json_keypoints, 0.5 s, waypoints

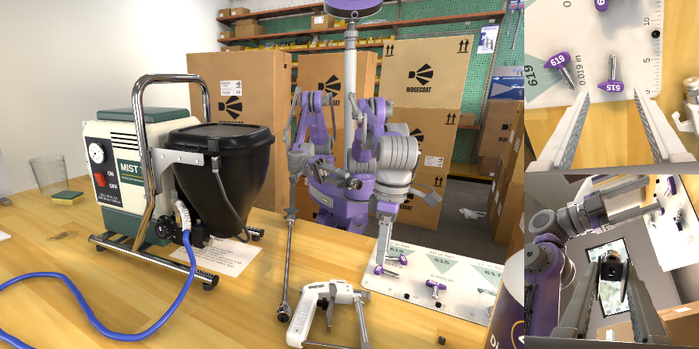R 305 536 163, -18 98 0, -40 -7 -91, 30. L 333 739 58, 0 0 -100, 76 65 0, 54. Camera 787 1211 447, -30 -90 -31, -95 33 -1
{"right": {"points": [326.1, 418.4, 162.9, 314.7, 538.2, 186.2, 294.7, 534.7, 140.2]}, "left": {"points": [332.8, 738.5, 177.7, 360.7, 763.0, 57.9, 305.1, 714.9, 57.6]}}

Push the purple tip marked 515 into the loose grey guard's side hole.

{"right": {"points": [326.3, 418.7, 162.8, 309.1, 537.5, 172.4, 300.9, 536.1, 153.7]}, "left": {"points": [332.3, 733.3, 173.6, 361.5, 756.3, 53.7, 303.3, 711.4, 53.5]}}
